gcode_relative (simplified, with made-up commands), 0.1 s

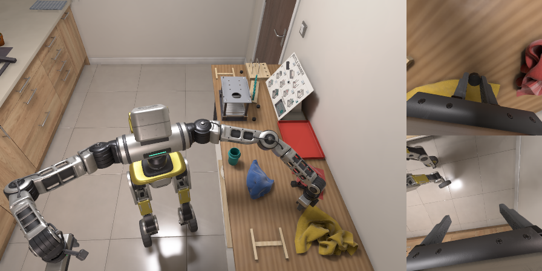R 420 -371 282, 0 0 -100, 97 -23 0, 110. L 412 634 43, 0 0 -100, -37 93 0, 26. Base. Camera 785 -54 1238, -61 23 -76, 32 95 3

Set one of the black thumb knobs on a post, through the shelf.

T2 G91 G1 X0.0 Y0.1 Z19.4 A0.0 B0.0 C0.0 S0.0
